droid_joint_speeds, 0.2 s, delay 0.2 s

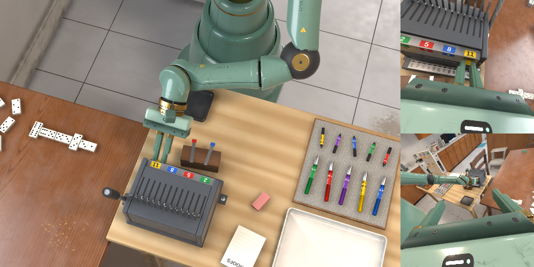R joints 27 31 -6 136 -122 91 -38, 380 -96 383, 27 90 -33, 95 -31 -9, 110. L joints 38 41 -55 91 24 -86 -70, 567 355 82, 66 43 -62, 55 -84 0, 11. Torso joints 406. Camera 785 836 1361, -24 -34 -91, -79 62 -2

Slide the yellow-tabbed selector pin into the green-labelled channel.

[0.00, 0.01, 0.01, 0.01, 0.01, 0.01, 0.01, 0.00, -0.11, 0.02, 0.02, 0.19, 0.00, -0.17, 0.11, 1.00, 0.000]
